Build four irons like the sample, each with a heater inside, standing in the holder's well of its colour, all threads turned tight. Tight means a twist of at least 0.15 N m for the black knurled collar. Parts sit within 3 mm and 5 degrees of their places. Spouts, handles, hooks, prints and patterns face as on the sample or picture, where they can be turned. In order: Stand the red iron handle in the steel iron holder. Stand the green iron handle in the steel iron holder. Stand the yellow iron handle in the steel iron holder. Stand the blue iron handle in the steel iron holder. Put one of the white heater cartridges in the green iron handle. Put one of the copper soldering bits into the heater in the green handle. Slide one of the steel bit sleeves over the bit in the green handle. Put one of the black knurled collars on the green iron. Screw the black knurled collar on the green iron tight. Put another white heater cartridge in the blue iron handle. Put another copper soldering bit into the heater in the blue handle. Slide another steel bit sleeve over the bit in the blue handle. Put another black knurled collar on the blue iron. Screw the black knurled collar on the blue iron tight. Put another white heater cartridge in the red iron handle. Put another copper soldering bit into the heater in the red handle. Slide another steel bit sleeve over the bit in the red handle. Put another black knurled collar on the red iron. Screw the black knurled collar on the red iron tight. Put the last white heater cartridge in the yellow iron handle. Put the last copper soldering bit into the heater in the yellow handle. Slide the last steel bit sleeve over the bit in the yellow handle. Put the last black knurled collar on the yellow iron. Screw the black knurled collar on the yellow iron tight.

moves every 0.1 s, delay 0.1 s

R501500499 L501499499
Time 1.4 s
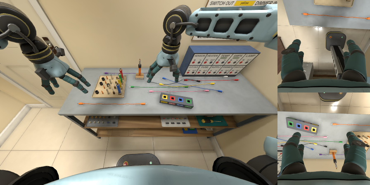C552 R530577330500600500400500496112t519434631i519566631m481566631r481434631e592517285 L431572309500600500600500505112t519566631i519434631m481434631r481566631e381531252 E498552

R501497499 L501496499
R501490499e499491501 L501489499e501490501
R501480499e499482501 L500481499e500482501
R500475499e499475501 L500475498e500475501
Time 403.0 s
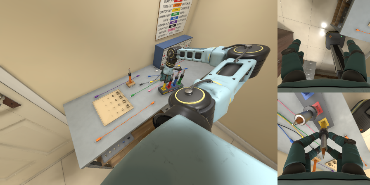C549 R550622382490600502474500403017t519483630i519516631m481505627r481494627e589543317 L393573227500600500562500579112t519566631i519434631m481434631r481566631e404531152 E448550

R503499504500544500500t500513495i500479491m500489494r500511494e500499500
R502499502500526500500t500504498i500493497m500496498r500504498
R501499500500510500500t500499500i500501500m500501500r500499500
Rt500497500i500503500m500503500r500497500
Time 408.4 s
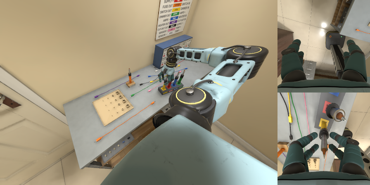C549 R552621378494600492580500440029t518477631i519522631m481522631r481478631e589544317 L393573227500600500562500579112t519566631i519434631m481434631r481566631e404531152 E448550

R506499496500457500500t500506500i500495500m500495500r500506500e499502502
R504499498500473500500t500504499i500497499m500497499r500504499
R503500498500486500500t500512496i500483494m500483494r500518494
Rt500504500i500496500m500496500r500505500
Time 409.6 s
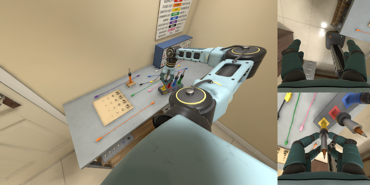C549 R552622377496599491588499453016t518485630i519517630m481505627r481496627e589544318 L393573227500600500562500579112t519566631i519434631m481434631r481566631e404531152 E448550

R494499506501566500500e501500499
R496499507500566500500e500499500
R498499508500566500500e500497499
R500499509500567500500e500497499
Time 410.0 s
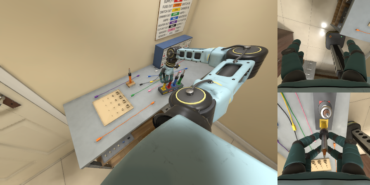C549 R550622380491600497525499403016t518485630i519517630m481505627r481496627e589544317 L393573227500600500562500579112t519566631i519434631m481434631r481566631e404531152 E448550

R502499508501565500500e500498500
R503499507501556500500
R503499505501544500500
R502499502500527500500
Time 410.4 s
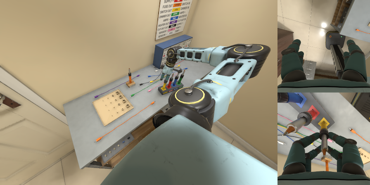C549 R551622384491600505451500413016t518485630i519517630m481505627r481496627e589543317 L393573227500600500562500579112t519566631i519434631m481434631r481566631e404531152 E448550

hold
hold
hold
hold
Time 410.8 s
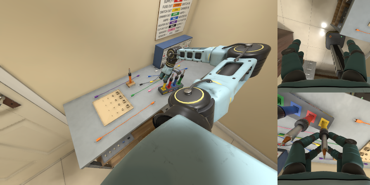C549 R551622384492600506437500422016t518485630i519517630m481505627r481496627e589542317 L393573227500600500562500579112t519566631i519434631m481434631r481566631e404531152 E448550

R500499499500499500500t500515494i500476489m500483490r500518490
R500499499500498500500t500501499i500498499m500498499r500502499
Rt500498500i500502500m500502500r500498500
R500499498500497500500t500496500i500504500m500504500r500496500
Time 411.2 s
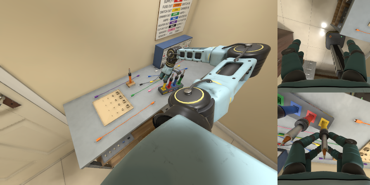C549 R551622384492600506439500421019t518483630i519519631m481507628r481494628e589542317 L393573227500600500562500579112t519566631i519434631m481434631r481566631e404531152 E448550

R499499497500487500500t500496500i500504500m500504500r500496500
R498499495500473500500
R498499493500455500500t500499500i500501500m500508501r500491501
R498499490500442500500t500499501m500509502r500490502e501506500
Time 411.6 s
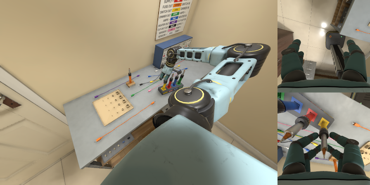C549 R550622383491600504457499410027t518479630i519522631m481511628r481490628e589542317 L393573227500600500562500579112t519566631i519434631m481434631r481566631e404531152 E448550

R499499489500435500500m500509503r500490502
R501499489500432501500t500499501m500507502r500493502
R503499489500432501500
R506499490500431501500m500503501r500497501
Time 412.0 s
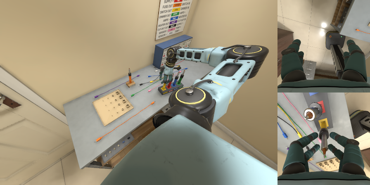C549 R550622380491599496536499407028t518478631i519523631m481520630r481480630e589544317 L393573227500600500562500579112t519566631i519434631m481434631r481566631e404531152 E448550

R507499492500431500500e500502500
R508499493500433500500e500505501
R508499495500443500500
R507499497500455500500t500506500i500495500m500494500r500506500
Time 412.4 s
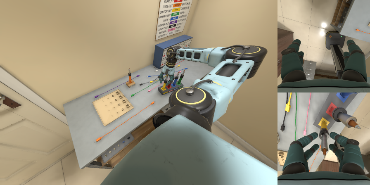C549 R553622377497599490594500465028t518478631i519523631m481522631r481478631e589545317 L393573227500600500562500579112t519566631i519434631m481434631r481566631e404531152 E448550

R505499498500472500500t500504499i500497499m500496499r500504499
R502499499500485500500t501512496i500483495m500482494r500518494
Rt501505500i500496500m500495500r500505500
R500499499t500498501i500503501
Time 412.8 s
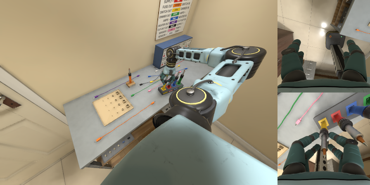C549 R554622377500599490600500498019t519483630i519518630m481513629r481488629e589545318 L393573227500600500562500579112t519566631i519434631m481434631r481566631e404531152 E448550

Ri500503501m500501503r500499503
R500499499500503500500t500510496i500483494m500487495r500513495
R499500499500513500500t500523489i500467483m500471483r500529483
R496500500500527500500t500529484i500459473m500465473r500535473
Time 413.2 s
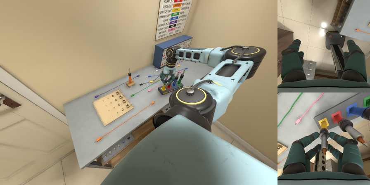C549 R554622377500599490600500497018t519484630i519518631m481507629r481493629e589545318 L393573227500600500562500579112t519566631i519434631m481434631r481566631e404531152 E448550

R494499500501544500500t500527485i500460474m500470477r500529477
R493499502501557500500r500529478
R493499504501565500500e501501499
R494499506500568500500
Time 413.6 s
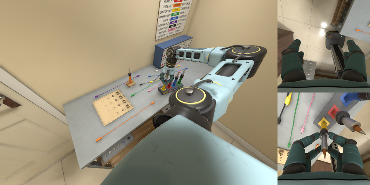C549 R552622377495600492583500444016t518485630i519517630m481505627r481495627e589544317 L393573227500600500562500579112t519566631i519434631m481434631r481566631e404531152 E448550

R495499507500568500500
R497499508500566500500
R499499506501557500500
R500499505501546500500e502499497
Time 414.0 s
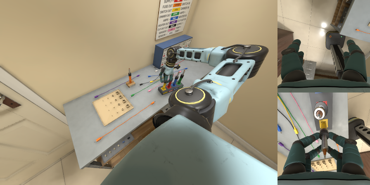C549 R550622381491600498514499401016t518485630i519517630m481505627r481495627e589543317 L393573227500600500562500579112t519566631i519434631m481434631r481566631e404531152 E448550

R500499502501528500500
hold
R500499499
hold
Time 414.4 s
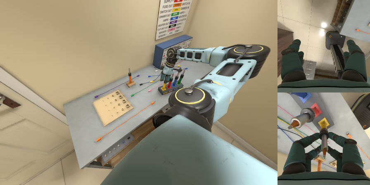C549 R550622382491600502482500402016t517485630i519517630m481505627r481495627e590543317 L393573227500600500562500579112t519566631i519434631m481434631r481566631e404531152 E448550

R500499499500501500500
hold
R500499498500499500500
R500499497500490500500
R500499495500480500500t501520491i499468483m500477485r500523485
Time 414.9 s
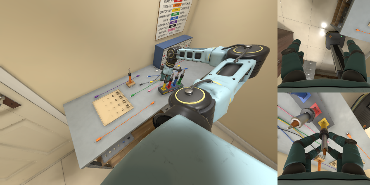C549 R550622382491600501486500401016t517485630i519517630m481505627r481495627e589543317 L393573227500600500562500579112t519566631i519434631m481434631r481566631e404531152 E448550

R500499495500478500500t500507498i500488496m500492496r500508496
R500499496500481500500t500499500i500501500m500501500r500499500
R501499497500489500500t500497500i500503500m500503500r500497500
Rt500495500i500505500m500504500r500495500
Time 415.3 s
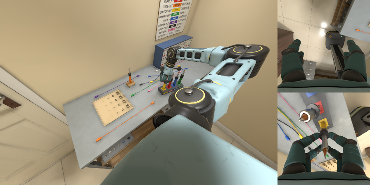C549 R550622381491600499510499401021t518483630i519520631m481507628r481493628e589543317 L393573227500600500562500579112t519566631i519434631m481434631r481566631e404531152 E448550

Rt500494501i500505500m500511502r500489502
R500499499m500512502r500488502
Rt501498500i500500501m500511502r500489502
R500498499t501500500i500499500
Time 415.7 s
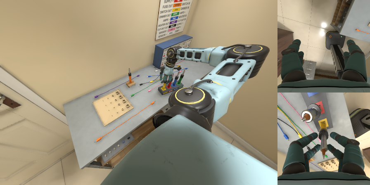C549 R550622381491600498511499401030t518477631i519524631m481518630r481482630e589543317 L393573227500600500562500579112t519566631i519434631m481434631r481566631e404531152 E448550

R500495499m500504501r500496501
R500490499
R500481499
R500472498
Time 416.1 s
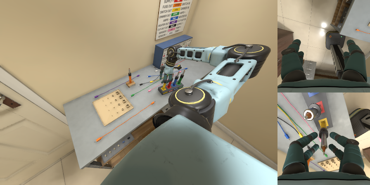C549 R550619381491600498511500401029t519478631i519523631m481522631r481478631e590543316 L393573227500600500562500579112t519566631i519434631m481434631r481566631e404531152 E448550

R500463498
R500457497t500494500i500506500m500507500r500493500e505498492
R498456489t500488500i500512500m500512500r500488500
R495458479
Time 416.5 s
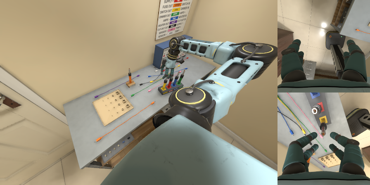C549 R550604380491600499511500401039t519472631i519527631m481527631r481473631e592541313 L393573227500600500562500579112t519566631i519434631m481434631r481566631e404531152 E448550

R492464467i500507500r500493500
R490471460t500498500
R490478459
R491484462
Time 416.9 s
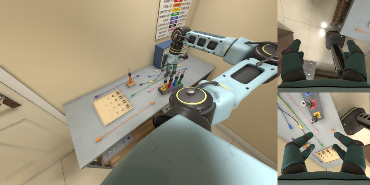C549 R547593367491600499511500401052t519466631i519534631m481533631r481467631e596538305 L393573227500600500562500579112t519566631i519434631m481434631r481566631e404531153 E448550

R492489469e507499483
R494492475
R496494483
R498495489
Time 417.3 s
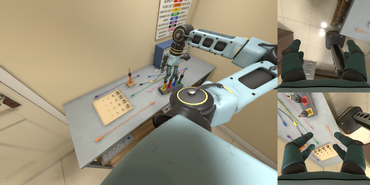C549 R544590358491600499511500401052t519466631i519534631m481533631r481467631e598537299 L393573227501600500562500579112t519566631i519434631m481434631r481566631e404531153 E448550

R499497494
hold
hold
hold
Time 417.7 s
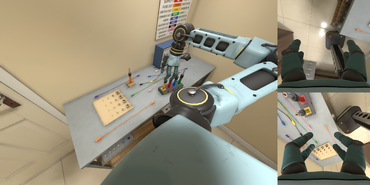C549 R544589357491600499511500401052t519466631i519534631m481533631r481466631e598537299 L393573227500600500562500579112t519566631i519434631m481434631r481566631e404531153 E448550

hold
hold
hold
hold
